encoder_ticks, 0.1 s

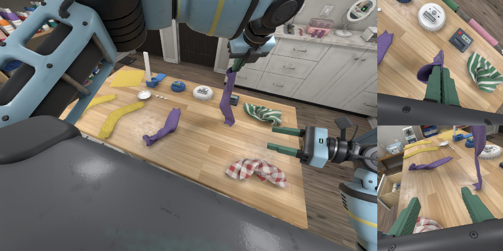R joints 37 28 -7 110 -88 79 -48, 464 -143 1017, 17 92 -34, 98 -18 -2, 68. L joints 131 4 -106 65 92 -85 -93, 616 40 1144, 38 20 -90, 47 -88 0, 2. Torso joints 471. Base. Head 22 52. Camera 139 28 1384, 57 23 -79, 38 -93 0
2474,2362,1968,3297,1045,2951,1505,68,3537,2089,837,2791,3091,1078,991,2,471,0,0,2048,2299,2639

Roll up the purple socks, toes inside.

2474,2361,1967,3297,1045,2951,1506,68,3543,2120,838,2854,3086,1078,1022,1,471,0,0,2048,2298,2639
